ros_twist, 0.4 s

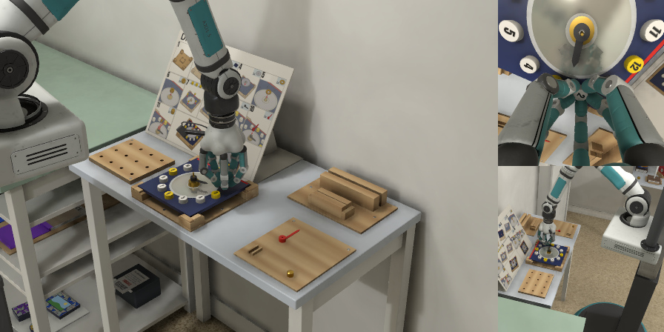R 531 19 56, 0 0 -100, 97 -25 0, 15, tips 0 -16 146, 15 -5 146, 9 12 145, -9 13 146, -15 -5 146. Base. Camera -260 -1207 923, 50 71 -49, 81 -58 -1

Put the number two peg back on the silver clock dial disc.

twist: {linear: {x: 0.003, y: 0.002, z: -0.010}, angular: {x: 0.00, y: 0.00, z: 0.05}}
gripper: {position: 0.001}
thumb: {thumb_x: 0.000, thumb_y: 0.000, thumb_z: 0.000}
index: {index_x: 0.000, index_y: 0.000, index_z: 0.000}
middle: {middle_x: 0.000, middle_y: 0.000, middle_z: 0.000}
ring: {ring_x: 0.000, ring_y: 0.000, ring_z: 0.000}
little: {little_x: 0.000, little_y: 0.000, little_z: 0.000}
cmd_vel: {linear: {x: 0.000, y: 0.000}, angular: {z: 0.000}}
